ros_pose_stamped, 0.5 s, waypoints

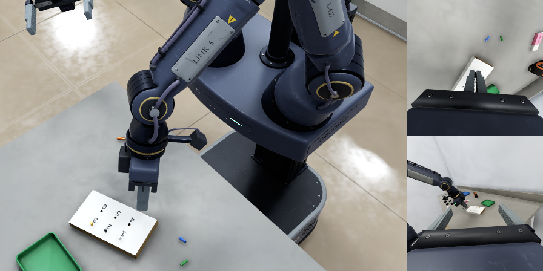R 410 -235 227, 53 84 -7, 82 -53 -20, 110. L 499 129 69, 30 14 -94, 61 73 31, 4. Camera 681 494 777, -41 -45 -79, -74 67 0
right_pose: {position: {x: 0.4100, y: -0.2350, z: 0.2274}, orientation: {x: -0.672, y: -0.289, z: -0.561, w: 0.387}}
right_gripper: {position: 0.1100}
left_pose: {position: {x: 0.4990, y: 0.1289, z: 0.0689}, orientation: {x: 0.347, y: 0.922, z: 0.121, w: 0.119}}
left_gripper: {position: 0.0039}

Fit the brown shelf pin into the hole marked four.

right_pose: {position: {x: 0.4100, y: -0.2352, z: 0.2273}, orientation: {x: -0.672, y: -0.289, z: -0.562, w: 0.387}}
left_pose: {position: {x: 0.5190, y: 0.1272, z: 0.0590}, orientation: {x: 0.208, y: 0.956, z: 0.024, w: 0.205}}
left_gripper: {position: 0.0000}
